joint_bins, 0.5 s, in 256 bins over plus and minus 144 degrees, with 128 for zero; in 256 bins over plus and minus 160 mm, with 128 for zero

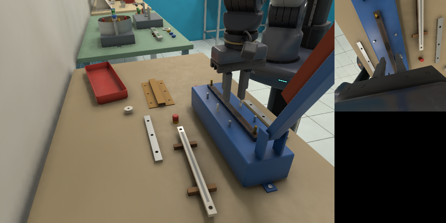R joints -14 40 77 0 62 -47, 544 121 122, 0 0 -100, 87 -48 0, 28. Torso joints 496. Base. Camera 983 391 399, -54 -65 -54, -74 67 -5

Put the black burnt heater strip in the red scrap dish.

128 130 129 128 124 128 65 128 128 128 128
